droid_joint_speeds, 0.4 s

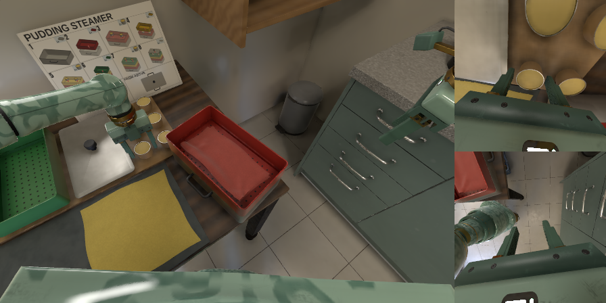R joints 81 75 -64 124 128 -111 40, 404 -316 1040, 11 13 -99, 70 -71 -1, 50. L joints 73 45 -87 78 112 -91 94, 495 286 807, -15 -10 -98, 56 -83 -1, 64. Torso joints 328. Base. Head 2 57. Camera 140 3 1351, 55 2 -84, 4 -100 0

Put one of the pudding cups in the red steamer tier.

[0.00, 0.00, 0.00, 0.00, 0.00, 0.00, 0.00, 0.55, -0.02, -0.01, 0.00, -0.02, -0.01, 0.02, -0.02, 0.42, 0.000, 0.000, 0.000, 0.000, 0.00, 0.00]
